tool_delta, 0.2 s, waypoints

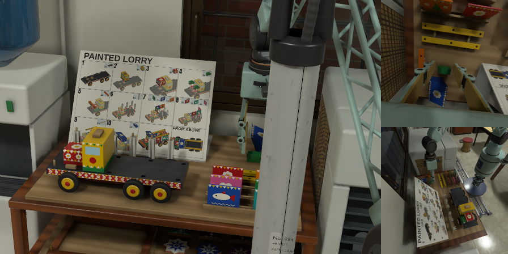R 222 683 1458, 1 100 6, -99 0 15, 62. Camera 756, 2 40 92, 100 -4 0

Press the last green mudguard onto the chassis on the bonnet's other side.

R500500516
